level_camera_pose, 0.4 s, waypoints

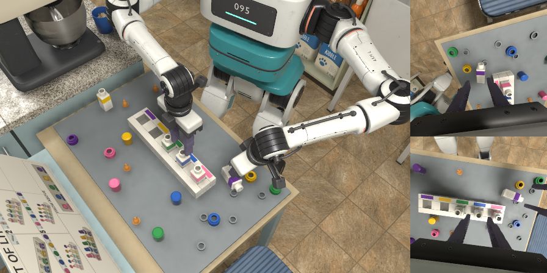R -61 871 579, 0 100 0, 65 0 -76, 50. L 109 898 517, -15 94 30, -82 5 -57, 50. Base. Camera 1019, 1 82 57, 100 -1 0
R485718395500600500565500424050 L527725379485594530418505443050 B500500500

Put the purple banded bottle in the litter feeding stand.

L527732375469576557413501451050
